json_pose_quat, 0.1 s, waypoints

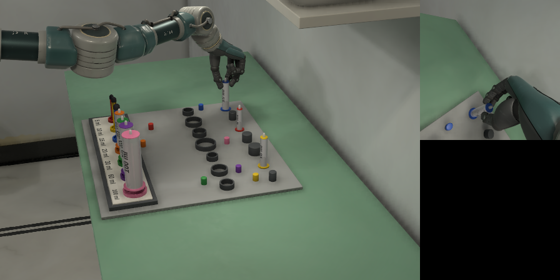R 690 205 88, 1 0 -100, 80 60 1, 15, tips 15 30 125, 24 59 126, 7 61 126, -10 40 66, -21 39 60. Camera 590 -1510 805, 3 89 -46, 100 -4 -2
{"arm": {"position": [0.690, 0.205, 0.088], "rotation": [0.002, 0.448, 0.894, 0.003], "gripper": 0.015, "thumb": [0.015, 0.030, 0.125], "index": [0.024, 0.059, 0.126], "middle": [0.007, 0.061, 0.126], "ring": [-0.010, 0.040, 0.066], "little": [-0.021, 0.039, 0.060]}}

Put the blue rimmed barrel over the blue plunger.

{"arm": {"position": [0.691, 0.205, 0.088], "gripper": 0.013, "thumb": [0.014, 0.030, 0.125], "index": [0.024, 0.060, 0.126], "middle": [0.007, 0.058, 0.125], "ring": [-0.010, 0.041, 0.066], "little": [-0.021, 0.039, 0.059]}}
